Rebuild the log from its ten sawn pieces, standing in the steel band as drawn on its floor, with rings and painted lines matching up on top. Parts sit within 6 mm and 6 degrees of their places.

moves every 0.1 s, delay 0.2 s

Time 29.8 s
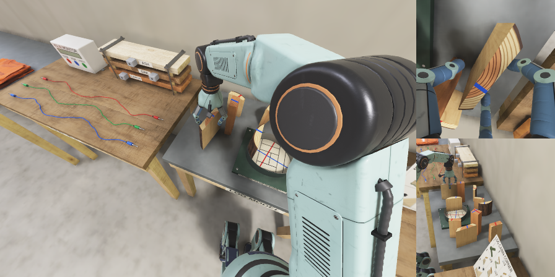C556 R501619355500600500417500555075t500455646i539523646m461523646e534529279

Rt500509503i492496500m508496500
Rt500515500m505497500
Rt500517498
Rt500517497i499499500
Rt500513497
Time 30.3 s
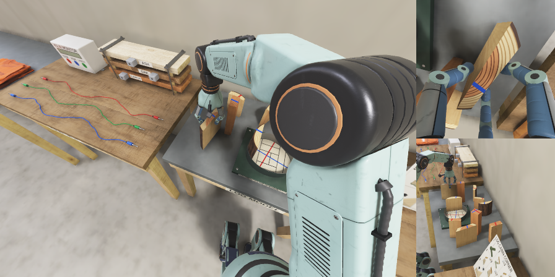C556 R501619355500600500417500555044t500473650i527516647m473516647e534529279

Rt500517495
Rt500519493i499496499m501496499
Rt500520492i499493499m501493499
Rt500522489i499488498m502488498
R500498500t500523487i498485497m503484497
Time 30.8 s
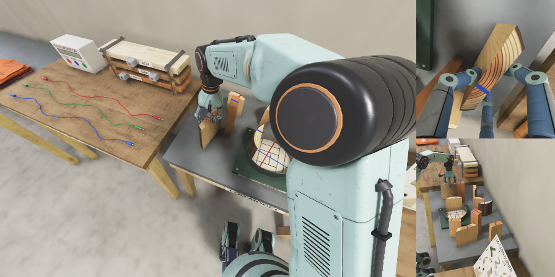C556 R501619355500600499417500555038t500485648i526520647m473520647e534529279

R500491500t500524485i496484496m506483496
R499480500
R500467500
R500457499
R500451500
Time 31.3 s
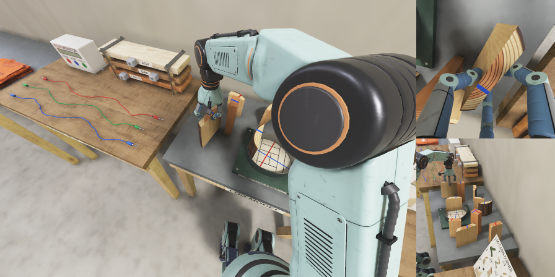C556 R501613355500600499417501555037t500486648i526520647m474520647e534529278

R500448500
R500447500
R500447500
R501447499500500500500
R504449498
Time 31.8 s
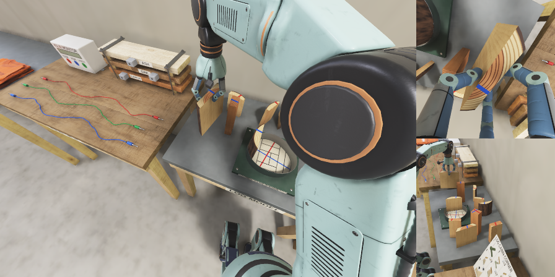C556 R501586355500600500417500555037t500486648i526520647m474520647e534526275

R514454494500499500500
R526462489500498500500
R538475484500496500500
R546487480500496500500
R548496479500496499500
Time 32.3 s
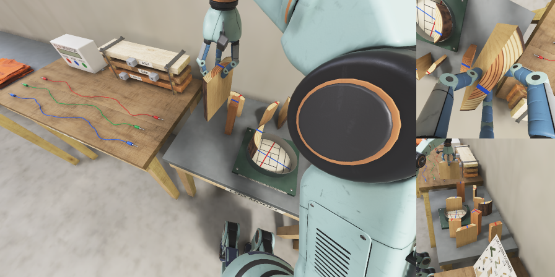C556 R509562352500600500415500553037t500486648i526520647m474520647e536525274

R548499479500495499500
R547502479499495500500
R548505479499496500500
R545513481500496499500
R541522482500496499500
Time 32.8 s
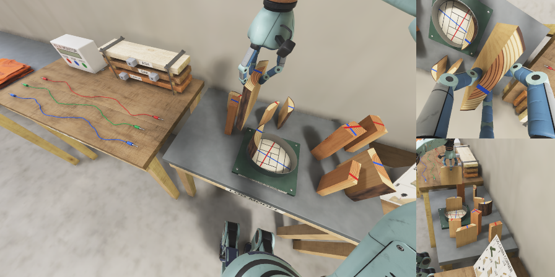C556 R535562341499600500411499546037t500486648i526520647m474520647e548514258

R533529485500496499500
R527531488
R519527492500498499500
R512518495
R506509497
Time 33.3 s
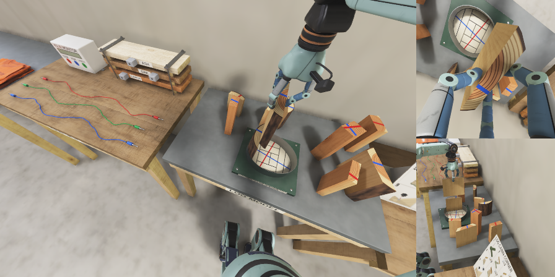C556 R554576333500600500409500541037t500486648i526520647m474520647e553509246

hold
R500499500
hold
R500500500
R502504499501500502500
R503508498502500503500
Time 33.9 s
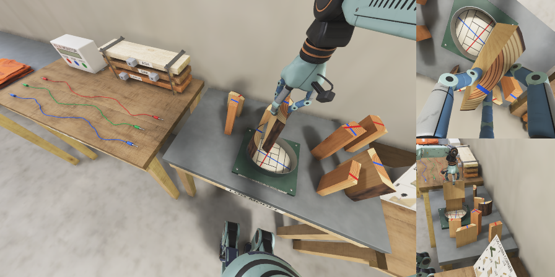C556 R556579332500600500408500540037t500486648i526520647m474520647e554509245

R503510498
R501512499
R500518500
R500526500
R500529500
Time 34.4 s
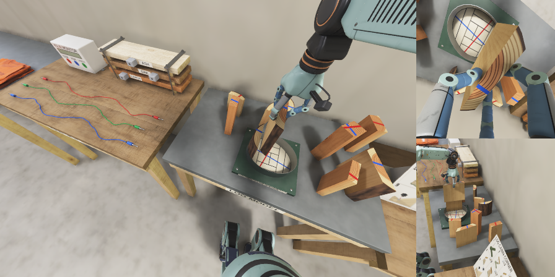C556 R557585331498600502408497540037t500486648i526520647m474520647e554508244

R500530500
R500530500
R500528499
R498525500500500501500
R497520501501500502500
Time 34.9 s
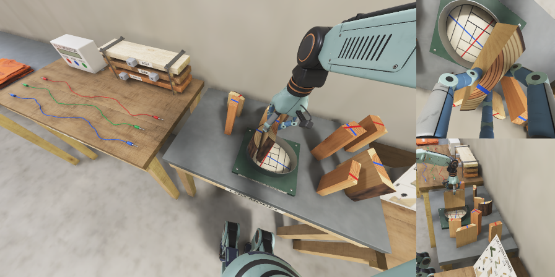C556 R557602331498600502408497540037t500486648i526520647m474520647e554510248

R497515501501500503500
R497513500
R498510501501500501500
R499507500
R500505500
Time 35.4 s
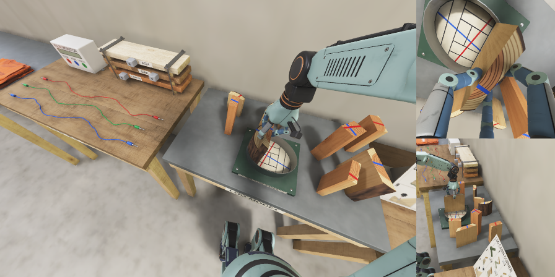C556 R556612332495600502408494540037t500486648i526520647m474520647e555511252

R500504500
R500502500
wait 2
Rt500491498i512507500m488507500
Rt500492498i512507501m488507501
Rt500492497i514508501m486508501
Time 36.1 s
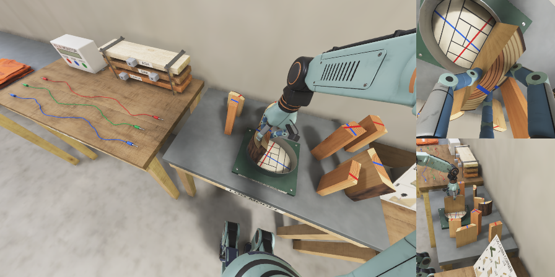C556 R556614332494600503408494540037t500486647i526520647m474520647e555512253

R500501500t500491500i513507500m487507500
Rt500497501i506502499m494502499
Rt500501502i502498499m498498499
hold
Rt500503501i499497500m501497500
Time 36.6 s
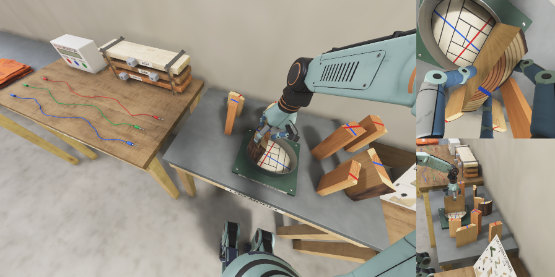C556 R556615332494600503408494540069t500475645i543529647m457529648e555512253

Rt500502500i500498500m500498500
hold
hold
R500490500500501500500t500486500i493496500m506496499
R501478501501502500500t500470500i502501500m498501500
R504466501502504500500t500473500
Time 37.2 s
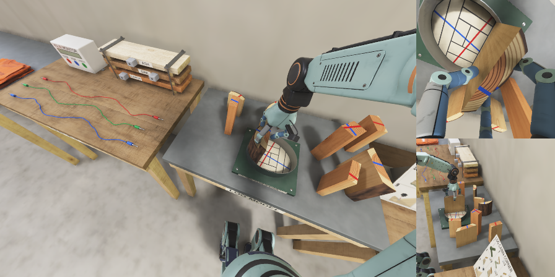C556 R556615332494600503408494540064t500479647i542525647m458525647e555512253

R506462501504507501500
R509473503507511501500m498501500
R512489505509514501500t500498500
R514498506510516502500
R514500506510516503500
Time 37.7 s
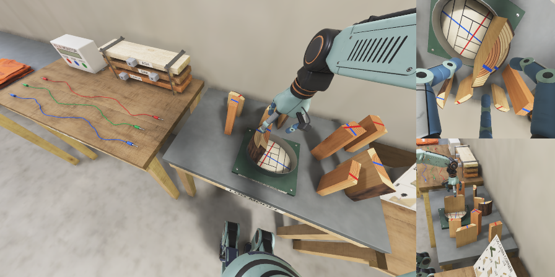C556 R558600333494599510413490549085t500450647i544526647m456526647e555509245

R513500505510516504500
R513500505511516504500
R513501506511517504500
R512500506510516505500
R511500506510515505500
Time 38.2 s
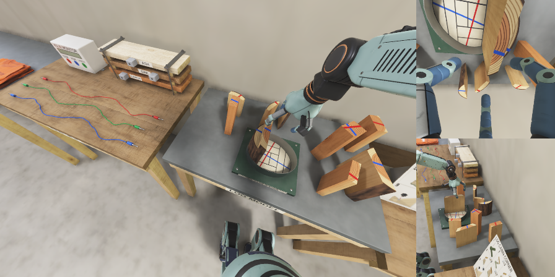C556 R565599337495595531433474569086t500449647i544526647m456526647e554507238

R512501507510516506500
R511501507510516506500
R511500508509516506500
R510500508509516507500
R509501509509516508500
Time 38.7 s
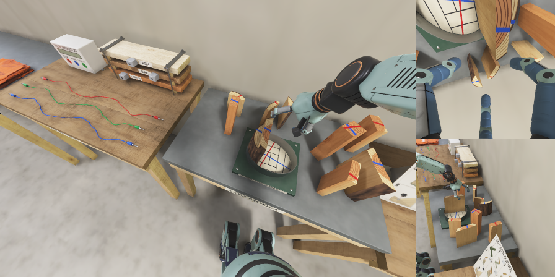C556 R572599341497587549459454579086t500449647i544526647m456526647e554506235

R509501509508516508500
R508500510507516508500
R507500511507516508500
R506500511506516508500
R505500512506516509500
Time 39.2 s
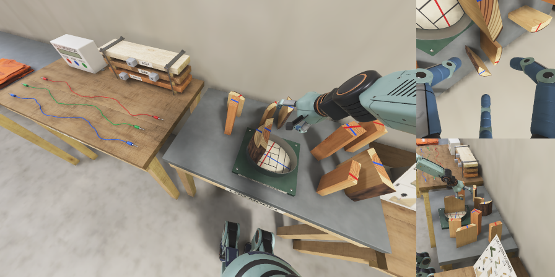C556 R577599346502579562492439579086t500449647i544526647m456526647e554506236

R504500513505516508500
R503501512504516507500
R502500512503514507500
R501500511502512506500
R501500510502512505500
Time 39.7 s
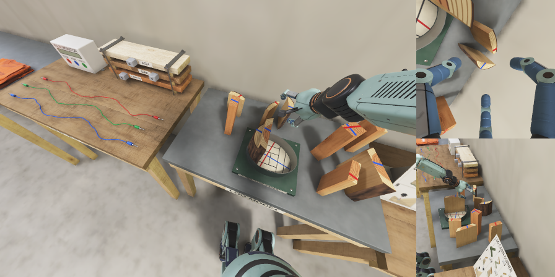C556 R580599353511573567524433570086t500449647i544526647m456526647e555507239

R500500509502511505500
R499500509501511505500
R499500510501512505500
R499499512501513505500
R498500514501515505500
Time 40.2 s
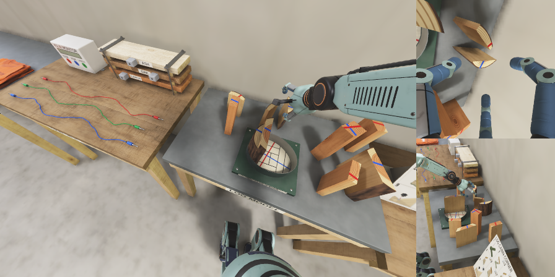C556 R580599358518573566545434560086t500449647i544526647m456526647e555508244

R497500516501517505500
R496499517501519505500
R495499518501520505500
R494500519500519504500
R494500519500519504500
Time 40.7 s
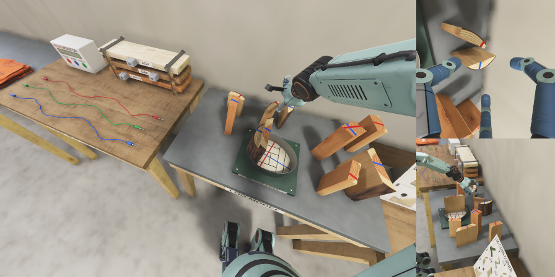C556 R579599366529574560566439543086t500449647i544526647m456526647e555511252

R494500519501519503500
R493502518501519503500
R494512515501516502500
R495522512501512501500
R497526508500507501500
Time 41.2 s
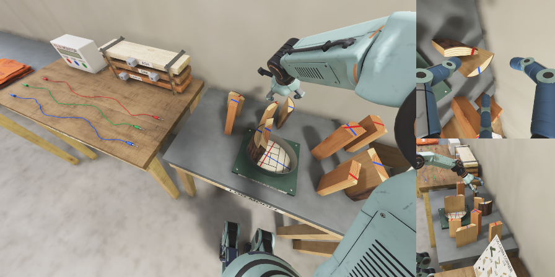C556 R576599376544577547581444516086t500449647i544526647m456526647e552518266

R498523504500503500500
R500514501500501500500
hold
hold
hold
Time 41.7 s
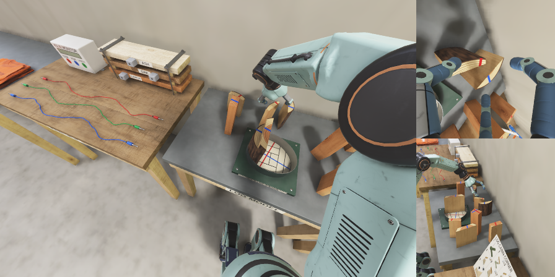C556 R575610379549577541583445505086t500449647i544526647m456526647e550524275

R500505500
R500511500
R500520500
R500527500
R500533500
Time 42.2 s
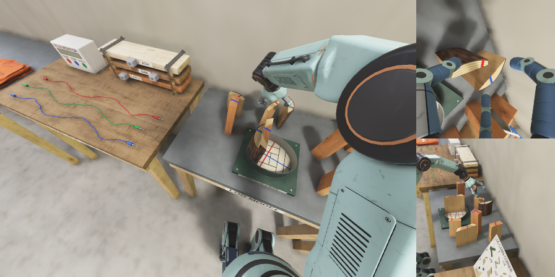C556 R575612379548577541583445505086t500449647i544526647m456526647e551525276

R500535500
R500531500
R500522500
R500511499501500500500
R500504499
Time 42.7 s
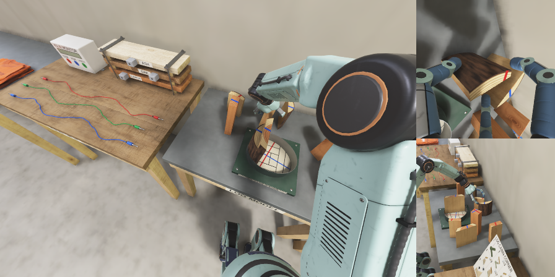C556 R575629379549577541583445505086t500449647i544526647m456526647e550531283

hold
hold
Rt500513500i488493500m512493500
Rm506496503
Ri488493500m506496503
Rm506496503
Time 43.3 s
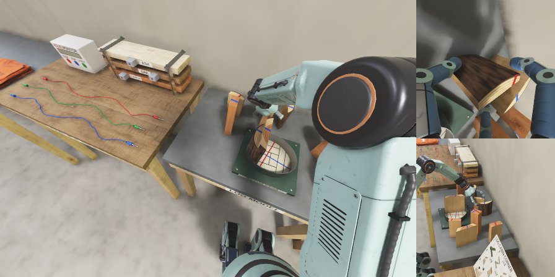C556 R575632379549577542583445504082t500451647i542525647m458525647e550532284

Rm508495502
Ri499499500m509495501
Rm511494500
Rm511493499
Rm512493498
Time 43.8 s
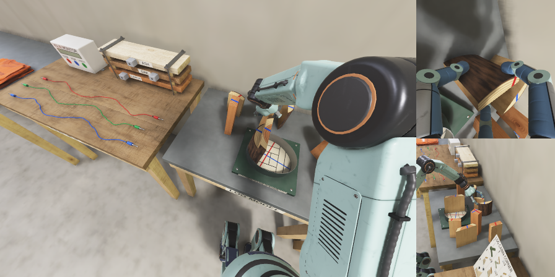C556 R575632379549577542583445504057t500462647i531518647m469518651e550532284

Rm512493497
Rm512494497
Rm511494497
Rm506496498
Rt500501500m511493496
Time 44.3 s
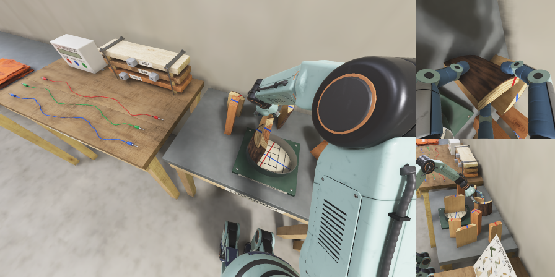C556 R575632379549577542583445504045t500462647i531518647m485508648e550532284

Ri498501499m511494495
Rt500503499i497502499
Ri495503499
Rt500504498i493504499
Rt500504499i491505499
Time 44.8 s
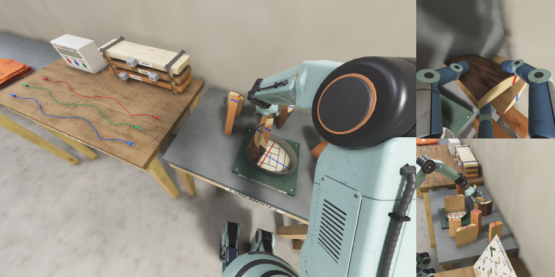C556 R575632379549577542583445504043t500461647i533517647m489507648e550531284

R500500500
hold
hold
R500491498500499500500
R499480496500497500500
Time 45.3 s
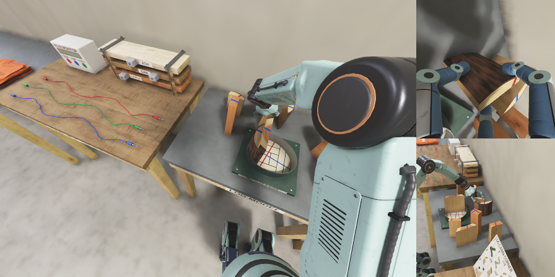C556 R575632379549577542583445504042t500463646i530520646m488508649e550532284

R499467494500495500500
R499457492500494500500
R499451490500493500500
R499449489500492500500
R499448488500490500500
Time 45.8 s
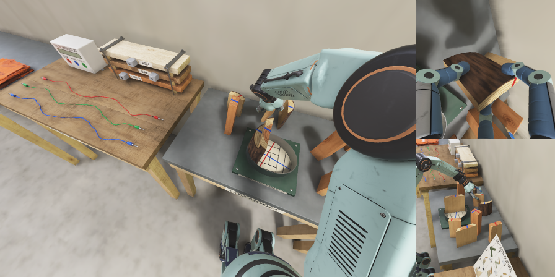C556 R575619377546577545583445510042t500463646i530520646m487508649e551524275

R499448485499489500500
R498450482499486500500
R497455479500483500500
R498466477500482500500
R498477477500482500500
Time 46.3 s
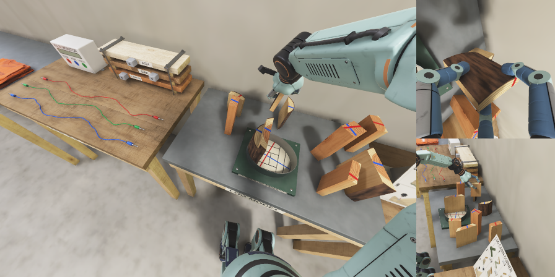C556 R574591370535577553579445527042t500463646i530520646m487508649e553512255

R497488478499481500500
R497496479499482500500
R498499479500483500500
R498500480500484500500
R497500481499484500500
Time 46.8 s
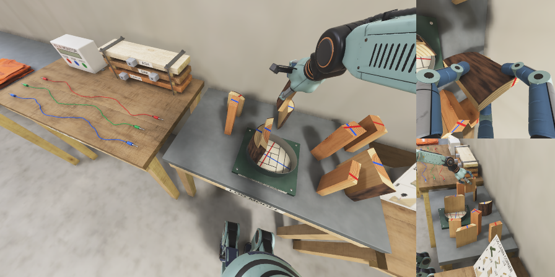C556 R572580358515577562566445552042t500463646i530520646m487508649e554506236

R497500481499483500500
R498500480500482500500
R498500479500482500500
R497500479500481500500
R496500478500481500500
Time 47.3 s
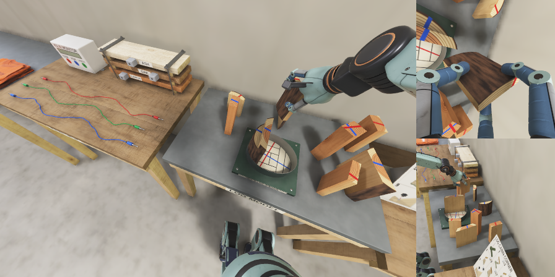C556 R570580347496577564547445569042t500463646i529520646m487508649e552505227

R496499478500481500500
R496499478500480500500
R497500479499480500500
R497500479499481500500
R497500479500481500500
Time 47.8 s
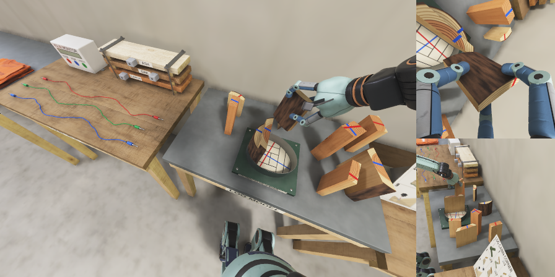C556 R567580335474576559520444581042t500463646i529520646m487508649e548505223

R497500478500481500500
R497500478499481500500
R497501479499481500500
R497501479499481500500
R496500479500481500500
